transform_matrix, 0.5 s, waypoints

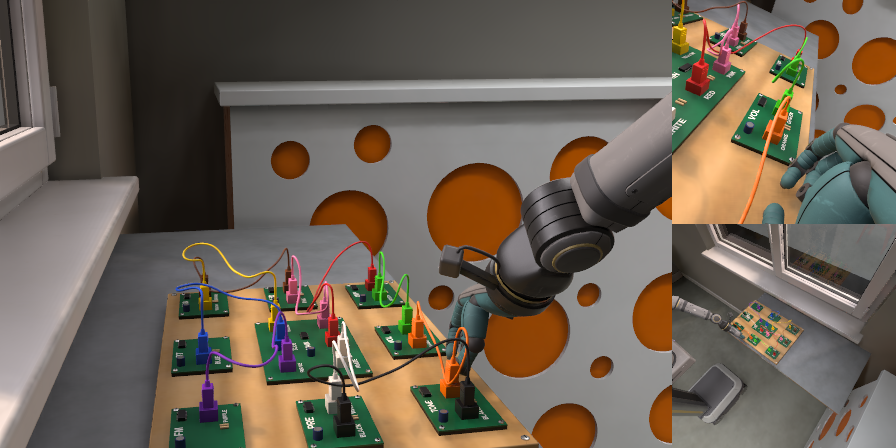R 489 -185 824, 34 -8 -94, -22 -98 0, 8, tips 15 25 91, 15 54 92, 5 37 62. Base. Camera 734 496 1133, -18 -96 -22, -98 18 -1
matrix: 0.915 -0.216 0.341 0.489 -0.202 -0.976 -0.078 -0.185 0.349 0.002 -0.937 0.824; gripper: 0.008; thumb: 0.015 0.025 0.091; index: 0.015 0.054 0.092; middle: 0.005 0.037 0.062
base: 0.000 0.000 0.000

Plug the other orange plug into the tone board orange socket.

matrix: 0.915 -0.216 0.342 0.516 -0.201 -0.976 -0.078 -0.185 0.351 0.003 -0.936 0.822; thumb: 0.014 0.024 0.091; index: 0.014 0.054 0.092
base: 0.000 0.001 0.000
